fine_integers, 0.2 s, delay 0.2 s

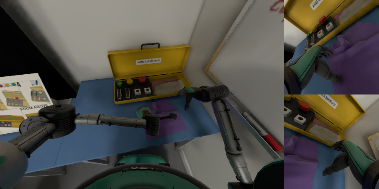R 436 -244 861, 0 0 -100, 100 -5 0, 91, tips 15 -7 125, 21 100 126, 4 100 125, -13 100 122, -27 98 105. L 362 -26 774, 2 0 -100, -96 -27 -2, 90, tips 17 10 123, 21 -91 126, 4 -98 125, -13 -94 122, -28 -95 107. Base. Head 0 46. Camera 121 0 1315, 62 0 -78, 0 -100 0
43643,-24420,86089,-22752,-21606,4,9145,1490,-670,12461,2097,9970,12564,393,9980,12545,-1272,10025,12174,-2745,9847,10540,36168,-2638,77369,-24950,18890,-218,8988,1725,1034,12298,2068,-9106,12585,378,-9803,12456,-1278,-9387,12183,-2765,-9504,10687,0,0,0,4,8018

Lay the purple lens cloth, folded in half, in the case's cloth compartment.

43765,-24398,86021,-22745,-21599,27,9174,1494,-682,12488,2089,9954,12559,399,9977,12539,-1267,10045,12170,-2763,10012,10522,36967,-2255,76911,-25009,18884,-90,9600,1414,438,12440,2163,-10643,12396,477,-10803,12456,-1278,-9987,12182,-2765,-9904,10487,21,3,2,6,8014
